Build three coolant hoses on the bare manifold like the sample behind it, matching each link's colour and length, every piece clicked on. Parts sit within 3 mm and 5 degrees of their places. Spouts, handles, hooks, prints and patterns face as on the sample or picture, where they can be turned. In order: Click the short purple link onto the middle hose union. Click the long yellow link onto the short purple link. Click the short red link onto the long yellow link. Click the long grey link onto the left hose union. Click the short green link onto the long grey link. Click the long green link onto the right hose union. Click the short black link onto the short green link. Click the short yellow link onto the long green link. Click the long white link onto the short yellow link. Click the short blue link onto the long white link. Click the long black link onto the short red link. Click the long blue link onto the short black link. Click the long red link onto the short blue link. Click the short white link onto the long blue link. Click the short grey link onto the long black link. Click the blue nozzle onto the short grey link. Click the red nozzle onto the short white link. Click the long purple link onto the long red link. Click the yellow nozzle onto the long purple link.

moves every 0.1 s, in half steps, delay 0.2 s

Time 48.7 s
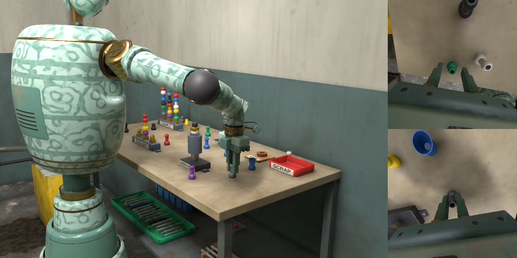C515 R534621563500600500558500418018e506540501 L394622696500600500558500419044e326541701

Re478552495
R499500502e477552496
Re483538498
hold
hold
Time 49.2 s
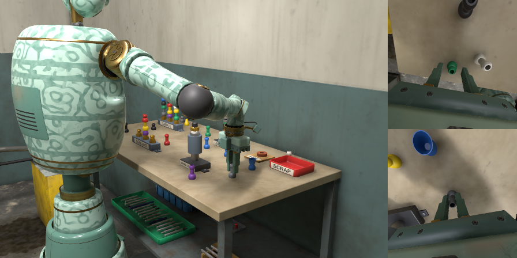C515 R534621563500600500557500418018e502549500 L394621696500600500558500419044e326541701

L500500500500500500460
L500500500500500500460
L500500500500500500471
hold
hold
